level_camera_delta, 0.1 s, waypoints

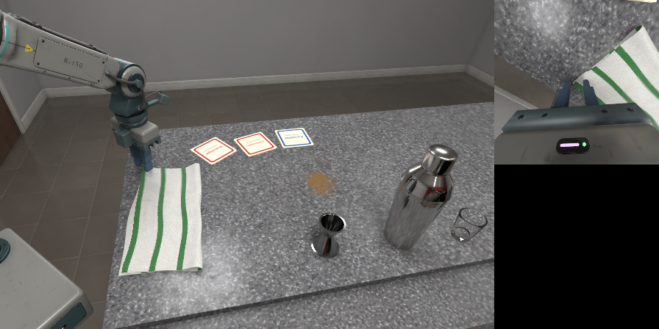R -244 495 613, 0 100 1, 82 0 -57, 25. Camera 518, 2 63 78, 100 -3 0

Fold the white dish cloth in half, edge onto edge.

R496490503499499500506
